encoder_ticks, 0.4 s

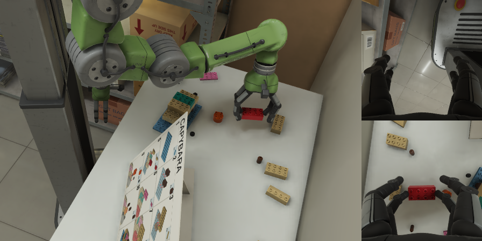R joints -21 -12 64 41 123 124 -17, 470 -110 906, -3 -26 -97, -99 13 0, 75, tips 18 -45 147, 18 45 147, -18 37 147, -18 -38 147. L joints -20 -17 -9 32 153 16 -52, -25 261 525, -8 13 -99, -1 -99 -13, 126, tips 18 74 147, 18 -74 147, -18 -74 147, -18 74 147. Torso joints 823. Base. Camera 135 -825 1815, 10 61 -79, 99 -8 6
1811,1908,2780,2513,3450,3461,1858,75,18,-45,147,18,45,147,-18,37,147,-18,-38,147,1819,1858,1945,2412,3792,2231,1461,126,18,74,147,18,-74,147,-18,-74,147,-18,74,147,823,0,0,2048

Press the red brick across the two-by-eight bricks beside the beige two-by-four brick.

1750,1720,2876,2612,3478,3383,1655,75,18,-46,147,18,45,147,-18,22,145,-18,-23,145,1819,1862,1943,2407,3789,2228,1466,126,18,74,147,18,-74,147,-18,-74,147,-18,74,147,823,0,0,2048
